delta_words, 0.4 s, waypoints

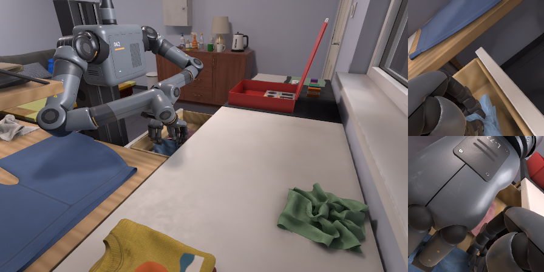R -123 478 852, 0 100 1, 40 -1 92, 0, tips 18 48 119, 25 60 124, 6 56 124, -13 53 121. L -211 482 880, -2 100 0, 40 1 92, 0, tips 17 -47 120, 25 -62 125, 6 -60 123, -13 -56 121. Base. Camera 1199, 0 47 88, 100 0 0

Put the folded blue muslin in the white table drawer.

R right 4 down 7 away 8 tipaway 0t504523487i498480491m500491496r500500500 L right 3 down 6 away 6t504478488i498521491m500508496r500499500 B500500500
